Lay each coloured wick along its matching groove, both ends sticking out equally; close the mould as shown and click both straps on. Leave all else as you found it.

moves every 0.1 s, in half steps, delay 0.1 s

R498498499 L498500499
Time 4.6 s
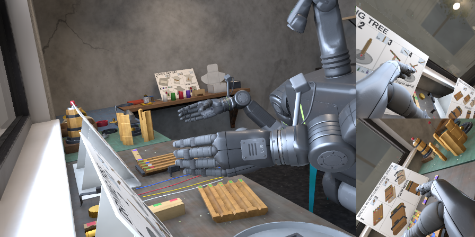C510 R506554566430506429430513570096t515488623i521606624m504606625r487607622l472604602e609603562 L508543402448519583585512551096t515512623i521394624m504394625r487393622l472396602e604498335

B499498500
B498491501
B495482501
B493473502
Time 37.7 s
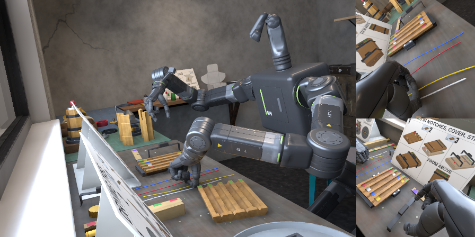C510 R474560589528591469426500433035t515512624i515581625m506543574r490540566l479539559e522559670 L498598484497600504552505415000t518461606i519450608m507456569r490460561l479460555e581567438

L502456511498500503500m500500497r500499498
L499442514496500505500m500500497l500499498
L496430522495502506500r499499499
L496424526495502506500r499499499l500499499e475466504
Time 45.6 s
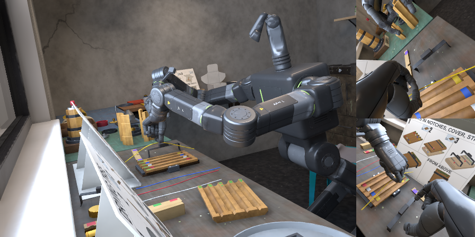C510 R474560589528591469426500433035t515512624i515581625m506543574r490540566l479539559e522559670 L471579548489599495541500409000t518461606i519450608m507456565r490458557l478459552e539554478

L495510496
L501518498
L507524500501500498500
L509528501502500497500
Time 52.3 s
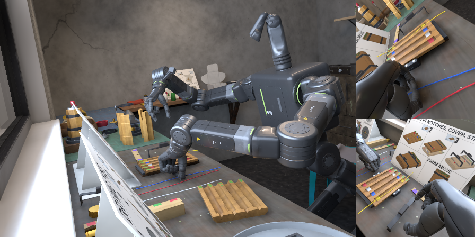C510 R474560589528591469426500433035t515512624i515581625m506543574r490540566l479539559e522558670 L488599505497600505549506413000t517462606i519447608m506457574r490460566l479461560e567562445

L504504498t500497500
Lt500497501i500503500
Lt500496500i500504499
Lt500496500i501504499
Lt500496500i500502500
Lt501498499i501503499
Lt501496497i501505497m500500497r500500497l500500497
L504500498
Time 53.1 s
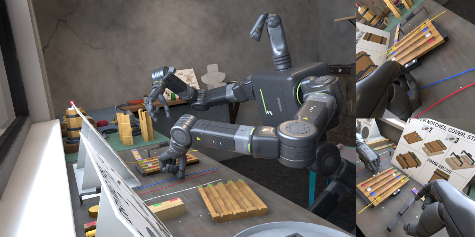C510 R474560589528591469426500433035t515512624i515581625m506543574r490540566l479539559e522558670 L488599505497600505549506413000t517460607i519448608m506457574r490460566l479461559e567561445

L504490498m500500497r500500497
L503478500m500500497r500500497l501499498
L503468502m500500497l501499498
L504460505499500502500m500500497r500500497l500499498
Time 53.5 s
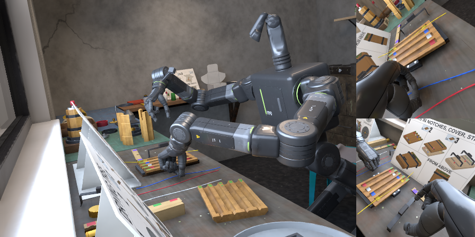C510 R474560589528591469426500433035t515512624i515581625m506543574r490540566l479539559e522558670 L488597505497600505549506413000t518460607i520449608m506456569r490460561l479460556e567561445

L501444508496500505500m500500497r500499498l500500498
L502432511495500506500m500500497r500499498l500500498
L504424515495500506500m500499498l500499498
L501422523495500506500r500499499e481456506
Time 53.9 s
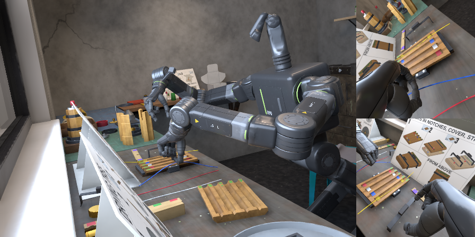C510 R474560589528591469426500433035t515512624i515581625m506543574r490540566l479539559e522558670 L488585507494600502549505413000t518460607i520449608m506456565r490459559l479460553e565556445

L494424535494500508500m500499499
L486444554493500510500r499499499
L477464572492500511500
L472484583490500510500
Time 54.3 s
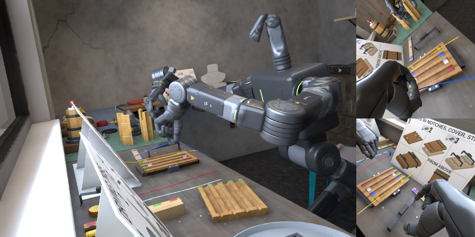C510 R474560589528591469426500433035t515512624i515581625m506543574r490540566l479539559e522559670 L485571516487599498549504413000t518460607i520449608m506455564r490458558l478459552e560548448

L470496589489500512500
L471504580492500511500
L477504570495502511500e463488547
L482502551496502509500
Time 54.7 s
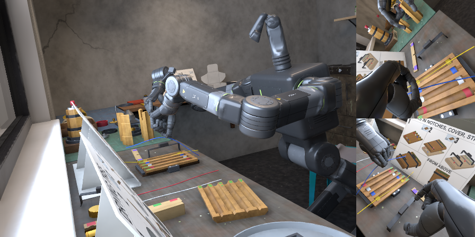C510 R474560589528591469426500433035t515512624i515581625m506543574r490540566l479539559e522559670 L478571534480598491549502413000t518460607i520449608m506455564r490458557l478459552e549545459

L490500535
L496502519498500503500
hold
hold
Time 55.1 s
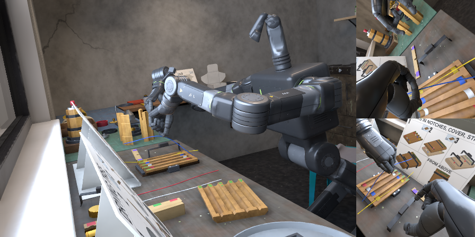C510 R474560589528591469426500433035t515512624i515581625m506543574r490540566l479539559e522559670 L476571541476596488548501412000t518460607i520449608m506455564r490458557l478459552e545543465

L503496500
hold
hold
hold
hold
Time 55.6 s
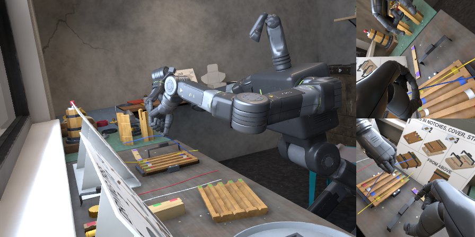C510 R474560589528591469426500433035t515512624i515581625m506543574r490540566l479539559e522559670 L476571541476596488548501412000t518460607i520449608m506455564r490458557l478459552e545543466

hold
hold
hold
hold
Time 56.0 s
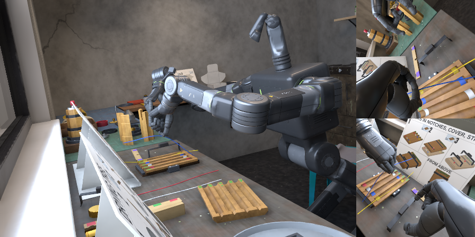C510 R474560589528591469426500433035t515512624i515581625m506543574r490540566l479539559e522559670 L476571541476596488548501412000t518460607i520449608m506455564r490458557l478459552e545543466

hold
hold
hold
hold
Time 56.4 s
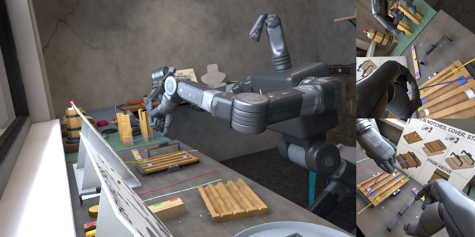C510 R474560589528591469426500433035t515512624i515581625m506543574r490540566l479539559e522559670 L476571541476596488548501412000t518460607i520449608m506455564r490458557l478459552e545543466

L500500497502498494500
L496502495507496488500
L492506494509494481500
L492508494509492477500
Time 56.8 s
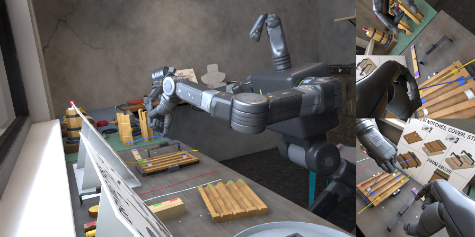C510 R474560589528591469426500433035t515512624i515581625m506543574r490540566l479539559e522559670 L475572540481598490549501413000t518460607i520449608m506455564r490458557l478459552e544543466

L492514494508492476500
L494522495507494480500
L497532498505498486500
L501538498504500491500
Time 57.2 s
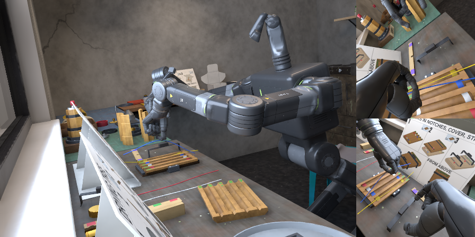C510 R474560589528591469426500433035t515512624i515581625m506543574r490540566l479539559e522559670 L474576540499600496554497416000t518460607i520449608m506455564r490458557l478459552e542546471

L504538498503500492500
L506532499504500495500
L506528502504500495500
L507526500502500494500
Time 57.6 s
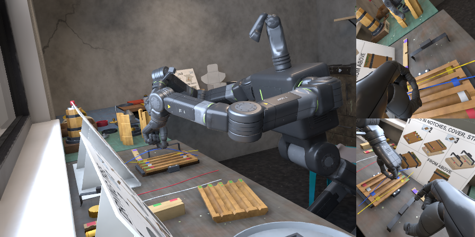C510 R474560589528591469426500433035t515512624i515581625m506543574r490540566l479539559e522559670 L474584540504600498553496416000t518460607i520449608m506455564r490458557l478459552e542550471

L506528499502500494500
L504526501e500510503
L504522501502500497500e500508503
L504520498502500497500
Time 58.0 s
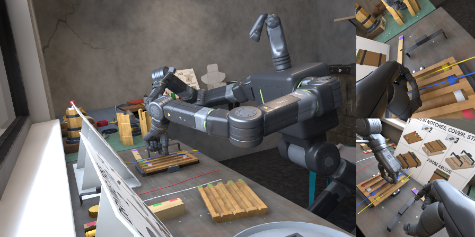C510 R474560589528591469426500433035t515512624i515581625m506543574r490540566l479539559e522558670 L475590540508600499553495415000t518460607i520449608m506455564r490458557l478459552e542553471

L503512500
hold
hold
hold
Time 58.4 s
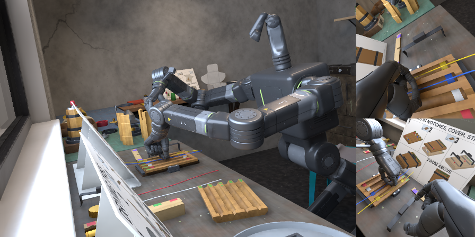C510 R474560589528591469426500433035t515512624i515581625m506543574r490540566l479539559e522558670 L475593540509600500553495415000t518460607i520449608m506455564r490458557l478459552e542555471

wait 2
Lt500498498i500501498m500501502r500500502l501501501
Lt500503499i499495499m500501507l500501502
Lt500507500i499491500m500500506r500500505l500501504
Li499492501m500500506r500501503l500501503
Lm500501504r500500502
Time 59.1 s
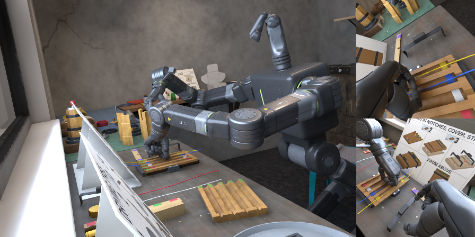C510 R474560589528591469426500433035t515512624i515581625m506543574r490540566l479539559e522558670 L475593540509600500553495415000t518464606i519442607m506456571r490458561l478460555e542555471

L501496498m500501503r500500502l500500502
L501484498i499499500
L503468500r500500502
L504448498r500500502l501500501
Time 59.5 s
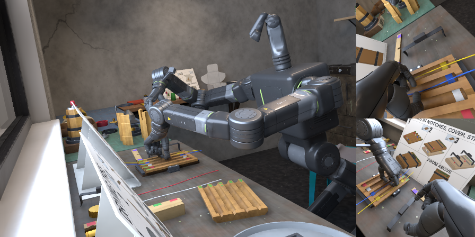C510 R474560589528591469426500433035t515512624i515581625m506543574r490540566l479539559e522558670 L475591540509600500553495415003t518467606i518439608m506457574r490459564l478460558e542553471

L506436492
L510442463499502504500r500501501l501500501
L517460429499504509500r500501501l500501501e529484450
L524482406498506513500e545496431
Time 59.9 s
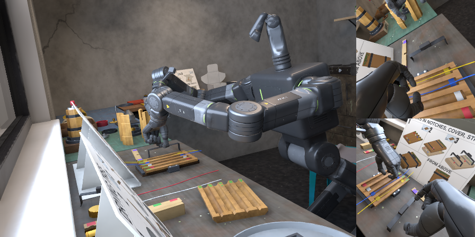C510 R474560589528591468426500433035t515512624i515581625m506543574r490540566l479539559e522558670 L476580535507600500552496415004t518467606i518439608m506457574r490459565l479460559e545548466

L525496397497506515500
L525504397498506513500l501500500
L525504397498508513500
L525506397497508515500
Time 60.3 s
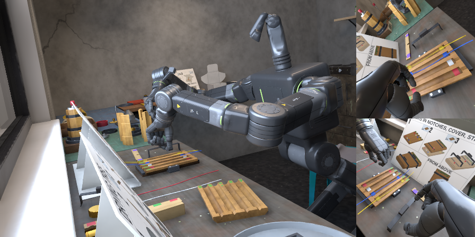C510 R474560589528591469426500433035t515512624i515581625m506543574r490540566l479539559e522558670 L480579513496600498549500413004t518467606i518439608m506457574r490460566l479461559e557551451

L527506396497508515500
L525506397497506515500e564508453
L525506397497506515500e563506457
L523504403498506513500e558506465
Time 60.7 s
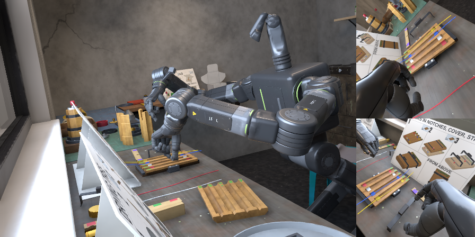C510 R474560589528591468426500433035t515512624i515581625m506543574r490540566l479539559e522558670 L484580494486599496544503410004t518467606i518439608m506457574r490460566l479461559e567553443

L521504414499506512500
L516502437499504509500
L512500459498504506500
L506500482
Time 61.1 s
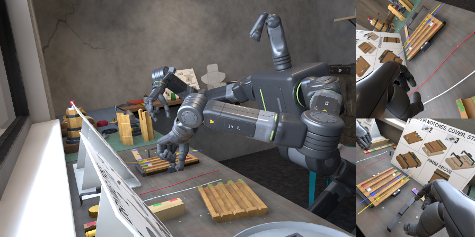C510 R474560589528591469426500433035t515512624i515581625m506543574r490540566l479539559e522559670 L488581476477597496540506409004t518467606i518439608m506457574r490460566l479461559e578555436

hold
L502498501
hold
hold
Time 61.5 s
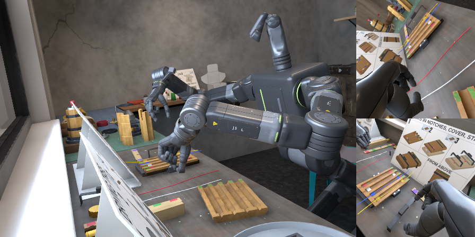C510 R474560589528591469426500433035t515512624i515581625m506543574r490540566l479539559e522559670 L488582473476597496539506408004t518467606i518439608m506457574r490460566l479461559e579555436

hold
L502498501
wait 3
L500508503504498495500
L498522503505498489500
L496536502509498481500
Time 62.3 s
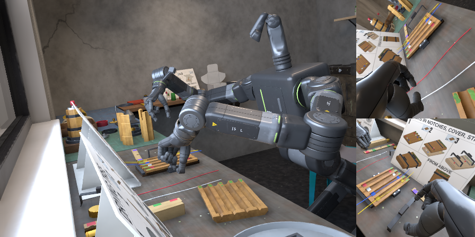C510 R474560589528591469426500433035t515512624i515581625m506543574r490540566l479539559e522559670 L488584474479598498540506409004t518467606i518439608m506457574r490460566l479461559e578556437

L496542502511496478500
L495544504511496478500
L496542502509496481500
L499536502505498489500
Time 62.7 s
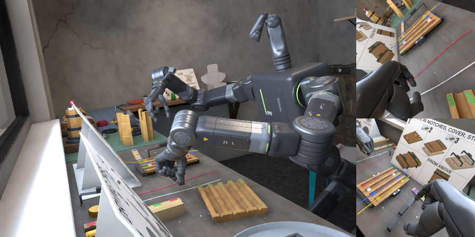C510 R474560589528591469426500433035t515512624i515581625m506543574r490540566l479539559e522559670 L487592475493600504543506410004t518467606i518439608m506457574r490460566l479461559e574558439

L500530500
L502524501501500498500
L502518501
L503510500
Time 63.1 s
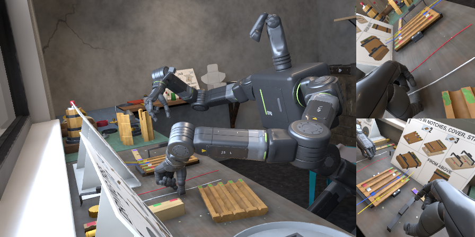C510 R474560589528591469426500433035t515512624i515581625m506543574r490540566l479539559e522559670 L487599475497600506544507410004t518467606i518439608m506457574r490460566l479461559e572561441

L503504500
hold
Lt500501501
Lt500499501i500503500
Lt500496501i501505500
hold
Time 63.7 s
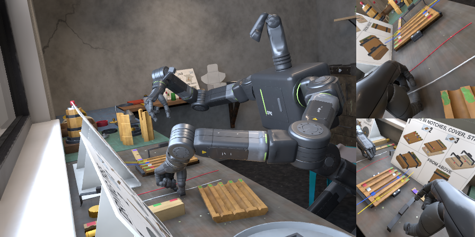C510 R474560589528591469426500433035t515512624i515581625m506543574r490540566l479539559e522559670 L487599475497600506544507410002t518466606i518440608m506457574r490460566l479461559e572562441

Li501505500
Li500505500
Lt500499501
Lt500498500i500503500
